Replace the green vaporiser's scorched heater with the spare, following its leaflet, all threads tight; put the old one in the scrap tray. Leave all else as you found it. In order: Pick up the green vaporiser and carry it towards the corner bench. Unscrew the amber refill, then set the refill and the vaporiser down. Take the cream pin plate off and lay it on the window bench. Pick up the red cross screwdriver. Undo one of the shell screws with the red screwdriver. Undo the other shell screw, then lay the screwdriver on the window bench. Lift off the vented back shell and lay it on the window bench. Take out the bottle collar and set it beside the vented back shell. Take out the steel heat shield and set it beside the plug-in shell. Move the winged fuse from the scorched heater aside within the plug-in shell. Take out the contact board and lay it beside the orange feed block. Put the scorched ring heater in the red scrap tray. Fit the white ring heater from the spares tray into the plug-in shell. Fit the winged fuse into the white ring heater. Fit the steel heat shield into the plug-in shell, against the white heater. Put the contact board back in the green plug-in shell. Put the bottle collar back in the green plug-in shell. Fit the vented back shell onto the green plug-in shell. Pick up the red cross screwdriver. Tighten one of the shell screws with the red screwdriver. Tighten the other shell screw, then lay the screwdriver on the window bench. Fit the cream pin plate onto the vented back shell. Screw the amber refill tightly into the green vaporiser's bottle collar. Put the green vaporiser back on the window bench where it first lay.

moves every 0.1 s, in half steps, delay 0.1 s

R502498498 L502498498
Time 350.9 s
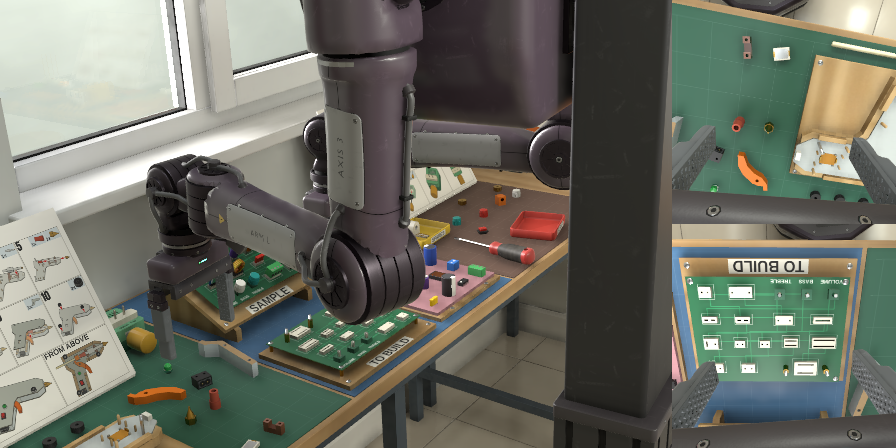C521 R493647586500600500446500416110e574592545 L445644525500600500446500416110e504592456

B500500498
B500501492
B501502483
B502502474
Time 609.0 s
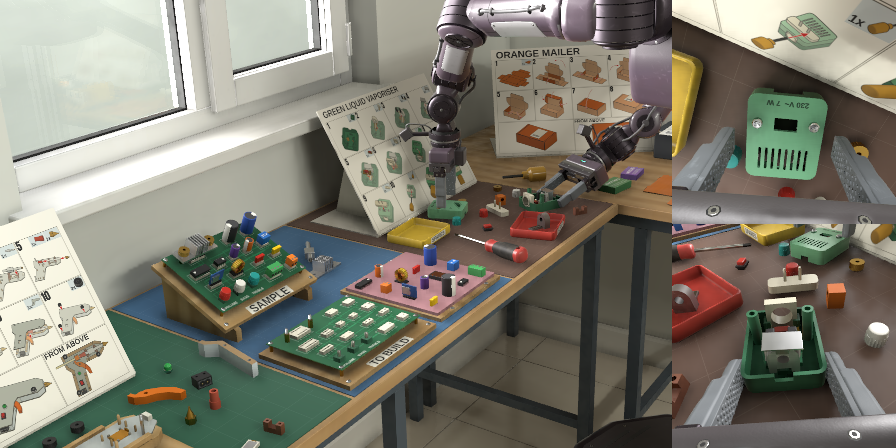C521 R611682746419544462458501591065e713588763 L551677737500600500534500594079e556565674

L500528498e508534505
L498520496e506530500
L500510496e508516507
Le506510506
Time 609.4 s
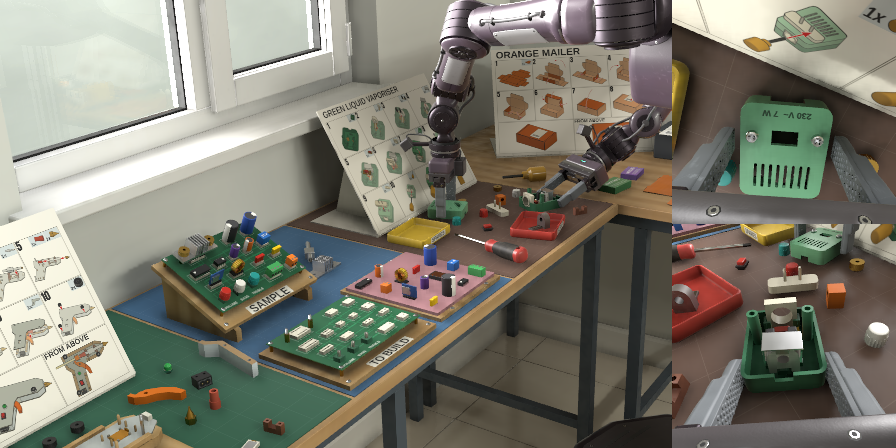C521 R611682746419544462458501591065e713588763 L551682737500600500535500594079e558571675

hold
L500500496500500500460
L500498496500500500460
L500498496500500500460
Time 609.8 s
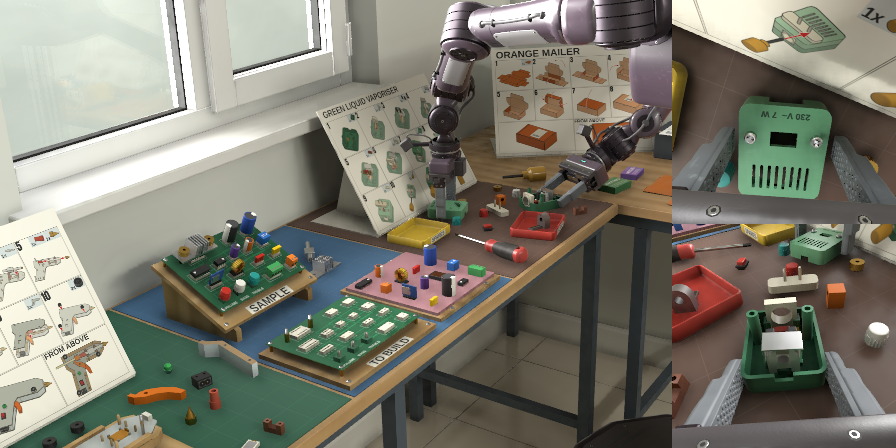C521 R611682746419544462458501591065e713588763 L551682738500600500535500594076e558571675

L500498498500500500460
L500498498500500500490
L502500496500500500490
L500496496500498500490
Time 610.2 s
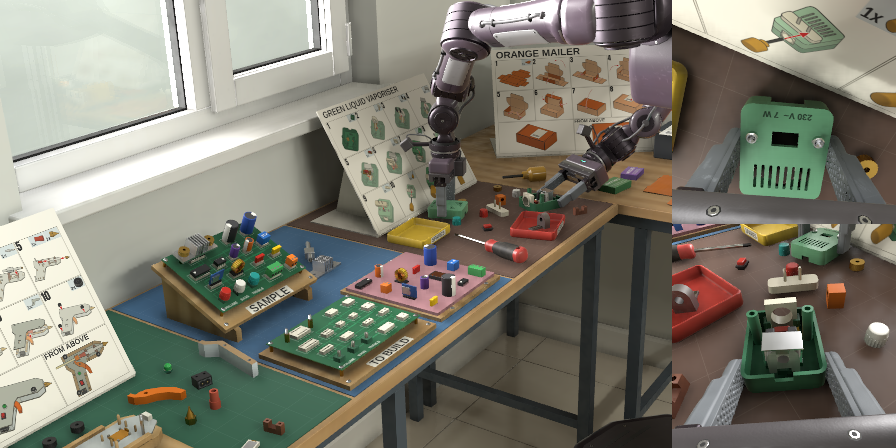C521 R611682746419544462458501591065e713588763 L551682738500600500535500594065e558571675

L500476496
L500456498
L500450498
L500458496
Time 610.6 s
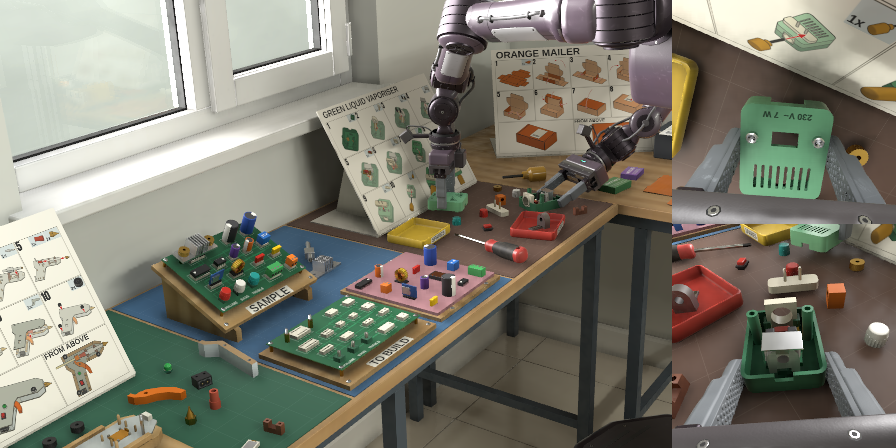C521 R611682746419544462458501591065e713588763 L551675738500600500534500594065e555567673

L500474498
hold
hold
hold
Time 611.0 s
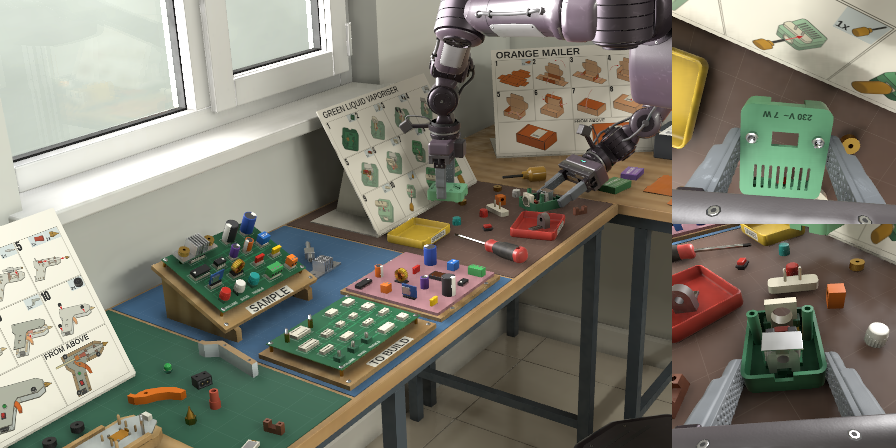C521 R611682746419544462458501591065e713588763 L551672738500600500534500594065e555565672

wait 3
L502500496
hold
L500498496
hold
hold
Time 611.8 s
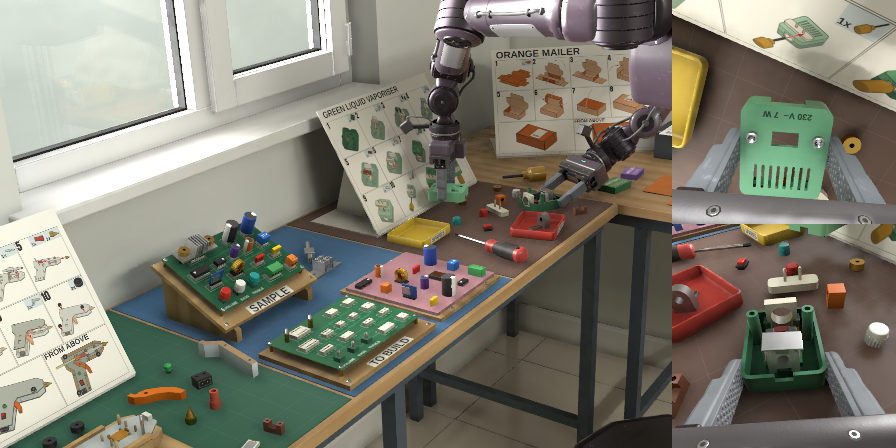C521 R611682746419544462458501591065e713588763 L551672737500600500534500594065e555565672

L506480498500494500500
L520462500500484500500
L550464502500474500500
L580476504500468500500
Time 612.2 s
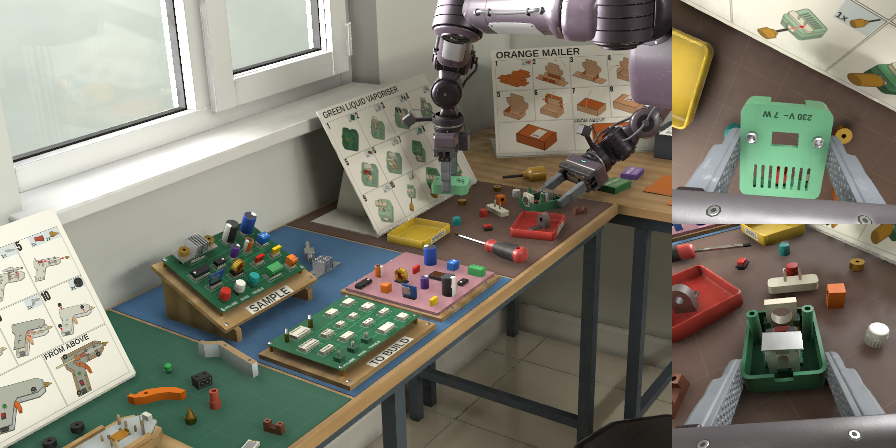C521 R611682746419544462458501591065e713588763 L557666738500600500523500597065e554563671

L598486505500464500500e516504523
L604492508500462500500e524510528
L606494508500462500500e530512532
L604494506500462500500e532516530
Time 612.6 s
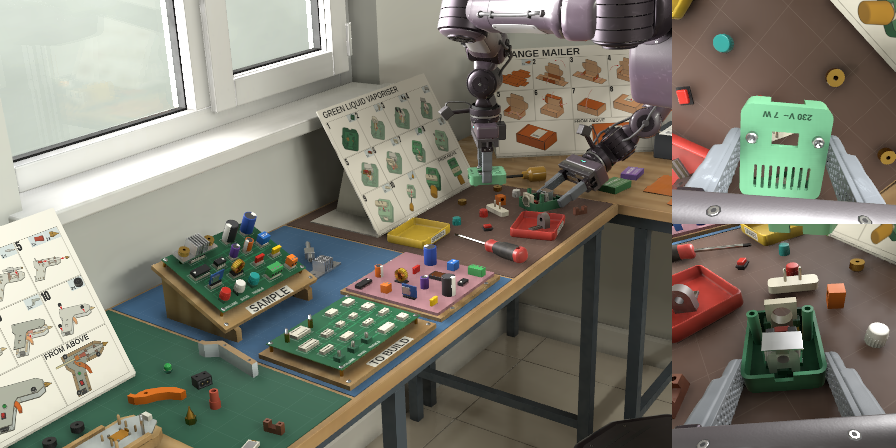C521 R611682746419544462458501591065e713588763 L579664740500600500494500600065e558564676

L598494505500464500500
L590494505500466498500
L578502504500470498500
L562510503500474500500
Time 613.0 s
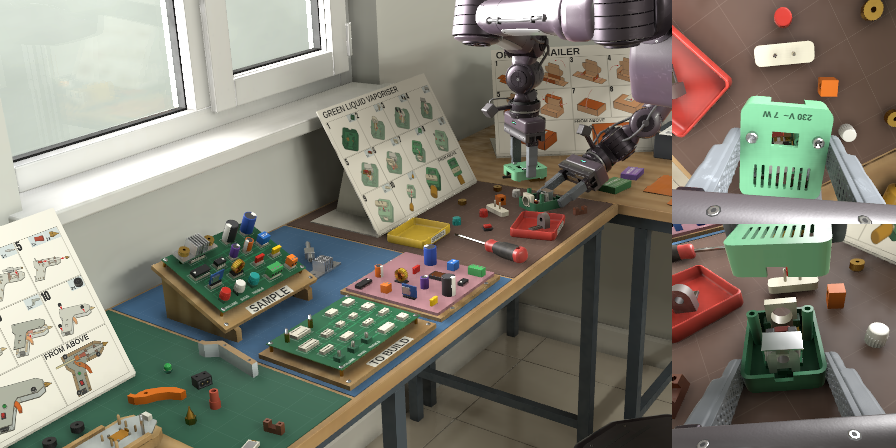C521 R611682746419544462458501591065e713588763 L598663742500600500471500596065e563567681

L536524501500480500500
L512530499500486500500
L500520496500492500500
hold
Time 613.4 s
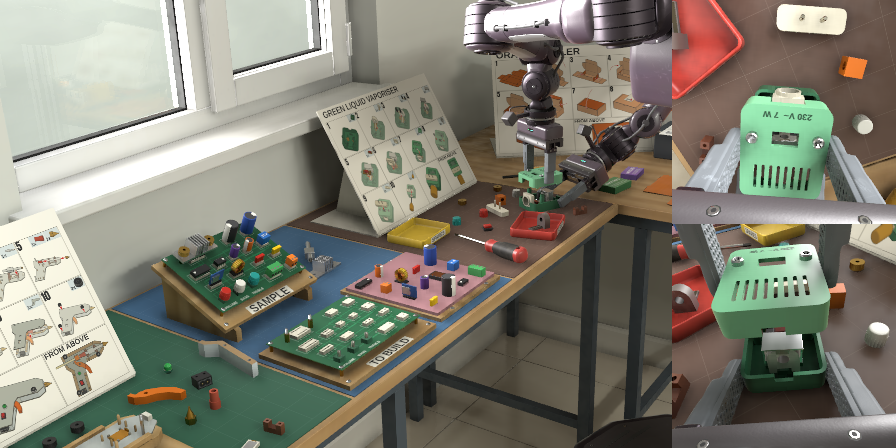C521 R611682746419544462458501591065e713588763 L604669742500600500458500591065e569572684

hold
L500498498
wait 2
L500500498510500503500
L500504496517500507500
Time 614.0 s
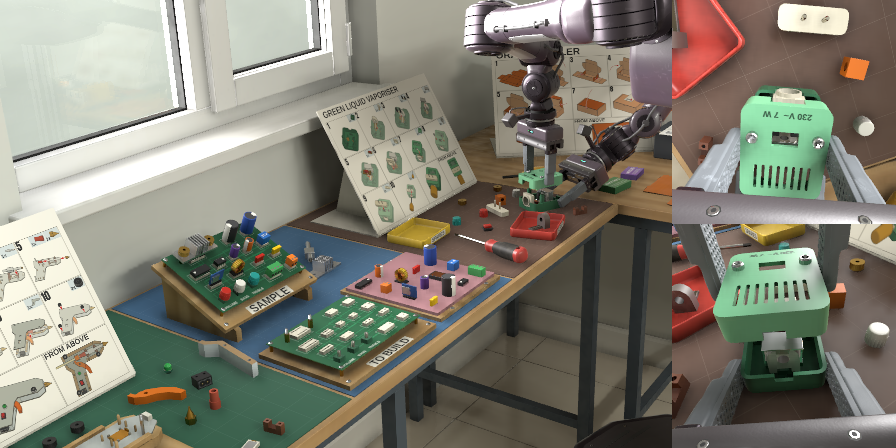C521 R611682746419544462458501591065e713588763 L604669742499600503458497591065e568572683

L500512494514500507500
L500518496506500502500
L500518498
L500514500
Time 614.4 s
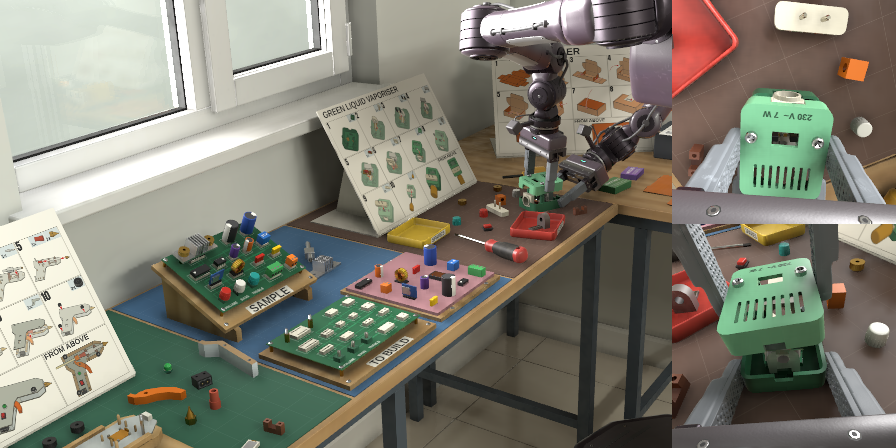C521 R611682746419544462458501591065e713588763 L604673742496600509458490590065e566574682

L498506502
L496502502
L498504500494500498500
R500500498502500498510 L500508498488500493500
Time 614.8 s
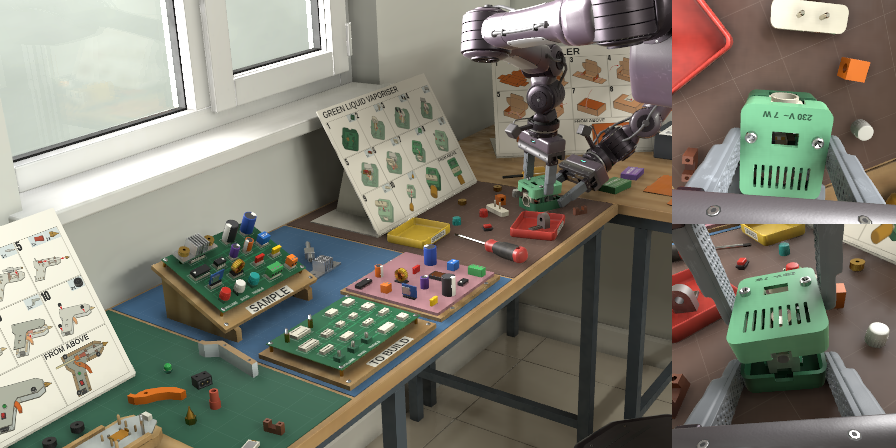C521 R611682746419544462458501591065e713588763 L604674743496600507458492590065e568575683

R500500498502500500507 L502506498488500493500
L504504498492500495500
hold
L500498496498500500500
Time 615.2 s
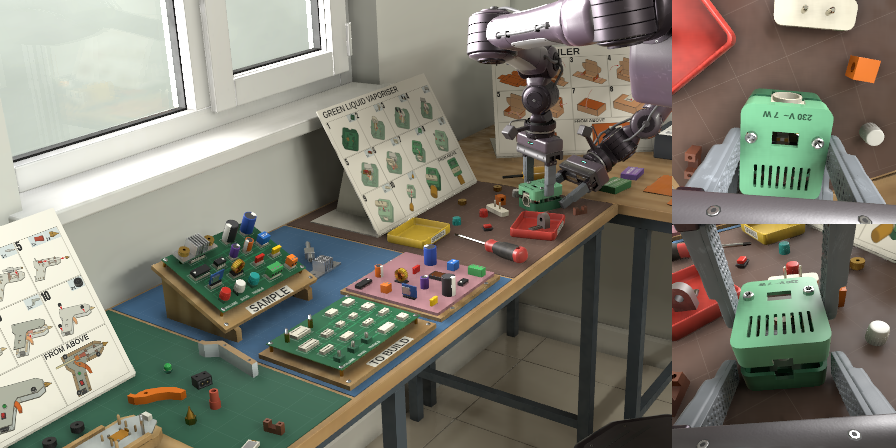C521 R611683746419545462458500591073e713588763 L605676743500600500458500591065e570576684

L500498496
hold
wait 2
L500500498
L502502498
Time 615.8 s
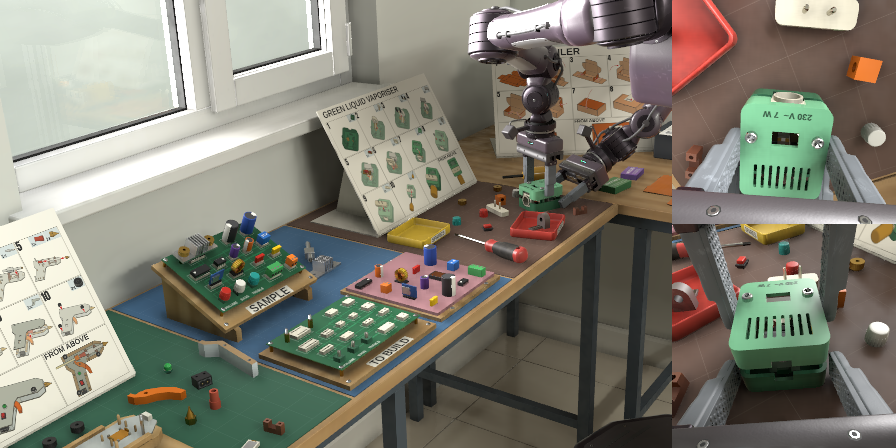C521 R611683746419545462458500591072e713588763 L605676743500600500458500591065e571576685

L502504498
L500504498
L498504496
L498506496
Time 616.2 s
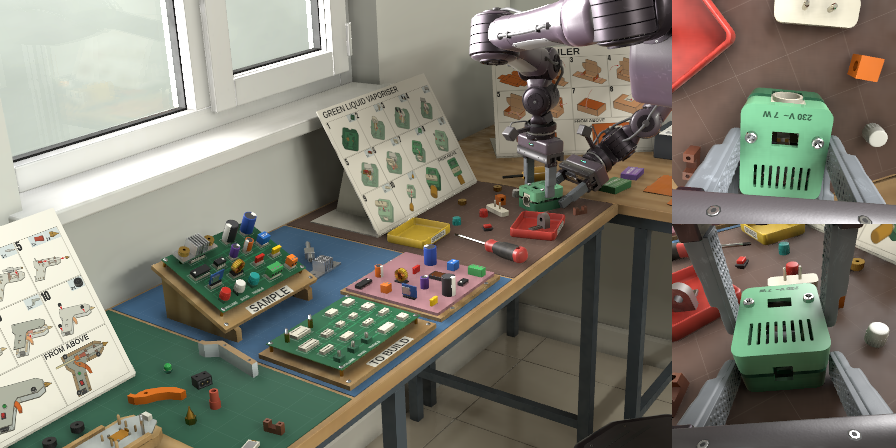C521 R611682746419545462458500591072e713588763 L605677743500600500458500591065e571577685

L500506496
L500506498
hold
hold
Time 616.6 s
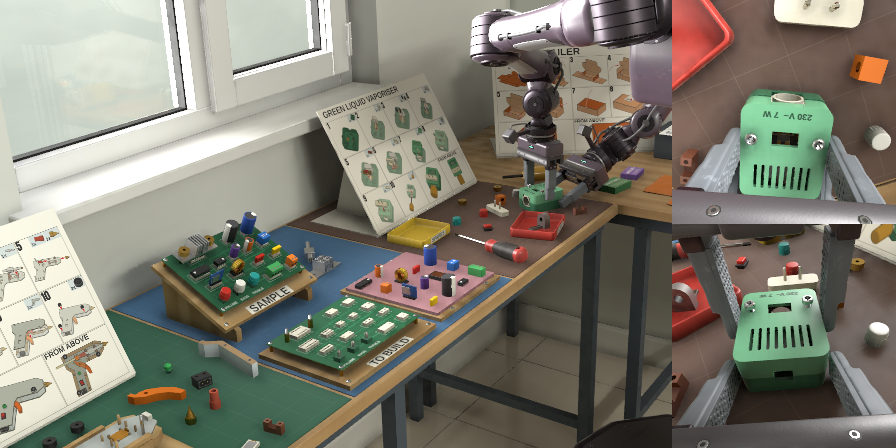C521 R611682746419545462458500591072e713588763 L605678743500600500458500591065e572578685

hold
hold
R500498498 L500500496500500502513
hold
hold
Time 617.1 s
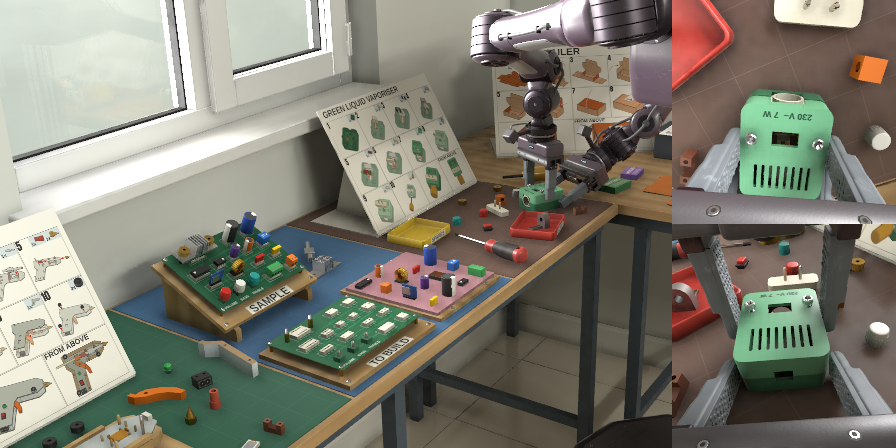C521 R611682746419545462458500591072e713588763 L605678743499600500458500591065e572578685

hold
L498494498
L498474498
R498498496 L498452496500502500472e488470499
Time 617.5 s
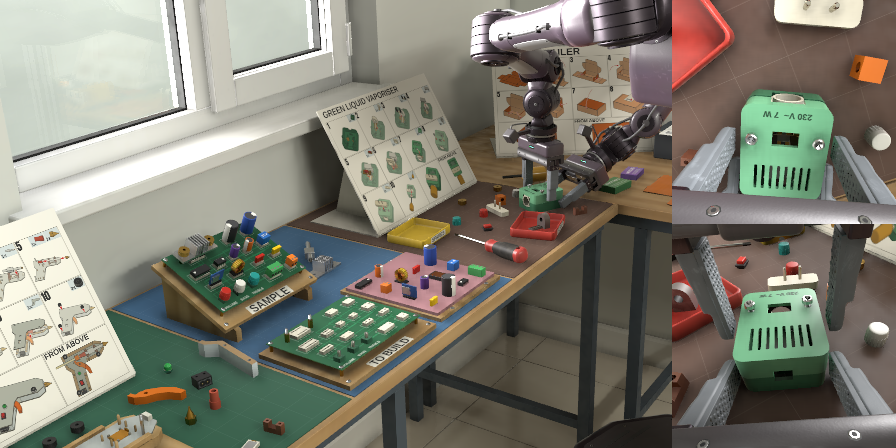C521 R611682746419545462458500591072e713588763 L605676743499600500458500591078e571577685

R485498491 L497446484500510500500e480466495
R473498486500500498460 L490450469500522500500e469466484
R479498488500500498460 L478470440500532500500e452472466
R492498493500500500460 L468490413500540498500
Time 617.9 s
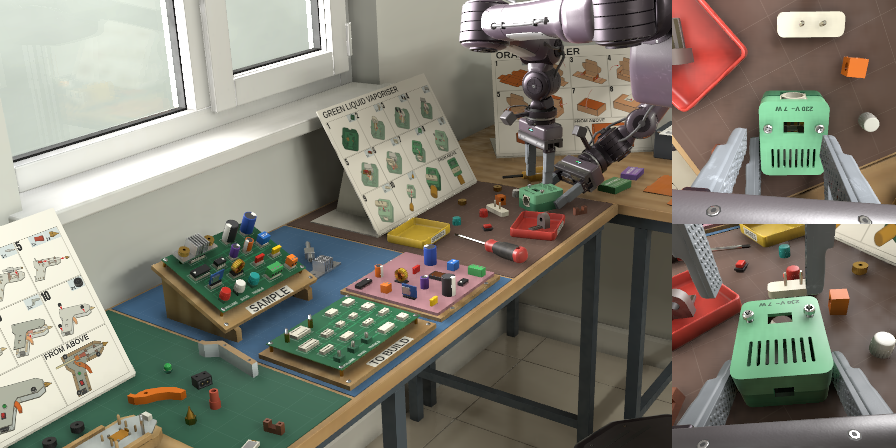C521 R607682744419545462458500591072e711589763 L602666736499600500473500596050e563569680

L465498401500544498500
R500498498500500500460 L466500397500544500500
R500498498500500500490 L468502397498544500500
R500498498500500500490 L466502397498546500500
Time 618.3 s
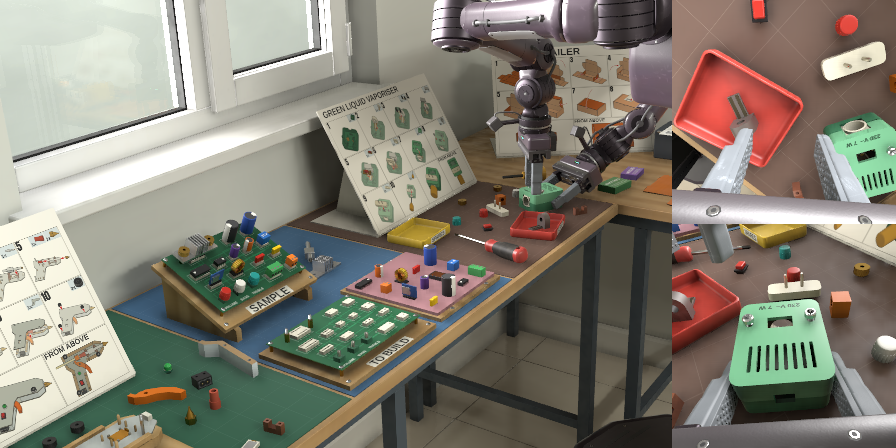C521 R607682744419545462457501590066e711589763 L595667714500600500507500600050e550566665

R500498500500500500490 L464502399500546500500e458478425
L464502397500544500500
R500498498 L465502399500544500500
L465504399498544500500
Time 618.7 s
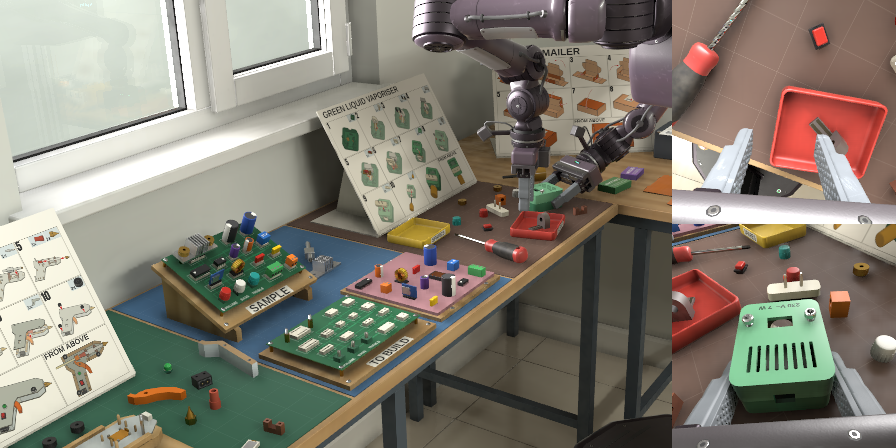C521 R607682744419545462457501590066e711589763 L587667691500600501541499591050e541562646

L467502403498542500500
L471502412500538500500
L476508424500534500500e495512405
L480516440500528500500e500524416
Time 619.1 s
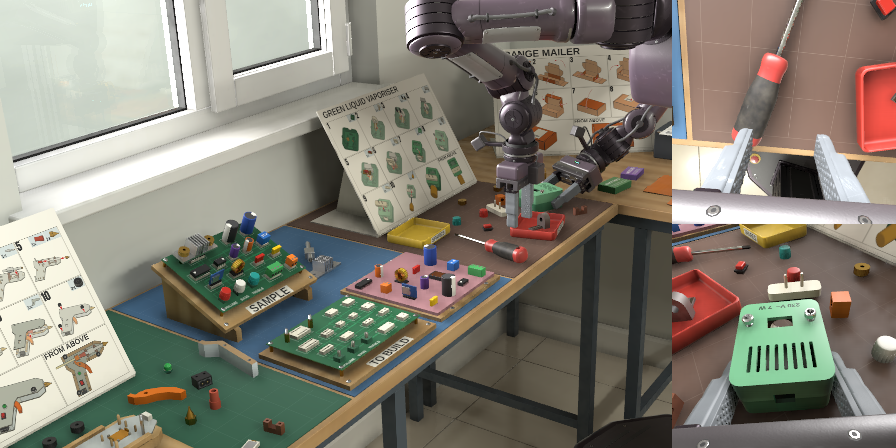C521 R607682744419545462457501590066e711589763 L580668672500600500566500575050e537562624

L489528465500522500500e504528452
L495532488500518500500e503522490
L500522496e500512504
L502506500500504502500e499504508
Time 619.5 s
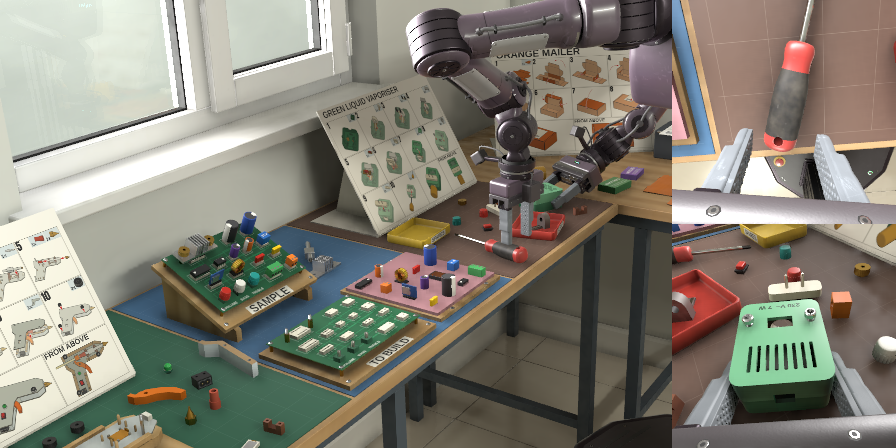C521 R607682744419545462457501590066e711589763 L578674667500600500575499566050e538566617

hold
L502498498500500500500
hold
hold
